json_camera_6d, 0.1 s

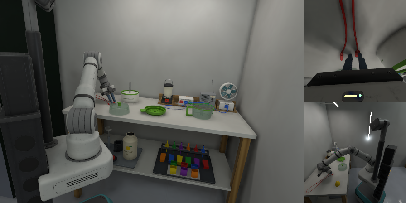R -314 -2 1397, 40 91 7, 68 -35 65, 18. Base. Camera 452, 6 -95 -30
{"arm": {"position": [-0.314, -0.002, 1.397], "rotation": [-0.618, 0.215, 0.756, 0.675, -0.347, 0.651], "gripper": 0.018}, "base": [0.000, 0.000, 0.000]}

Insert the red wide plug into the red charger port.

{"arm": {"position": [-0.314, 0.000, 1.398], "rotation": [-0.584, 0.193, 0.789, 0.666, -0.443, 0.601], "gripper": 0.018}, "base": [0.000, 0.000, 0.000]}
